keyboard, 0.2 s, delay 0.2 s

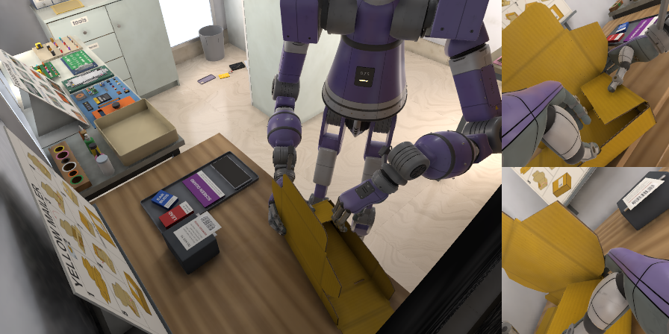R 66 804 575, 55 17 -82, -84 13 -53, 84, tips 19 -2 125, 21 97 126, 4 97 125, -12 97 122. L 199 772 546, -7 100 -5, 96 8 26, 30, tips 15 -25 124, 21 -70 125, 4 -69 125, -12 -70 122. Base. Camera 883, -6 71 70, 100 8 0

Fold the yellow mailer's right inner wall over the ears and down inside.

R> x1 L> a12 f3 w28 k4 e1 j9
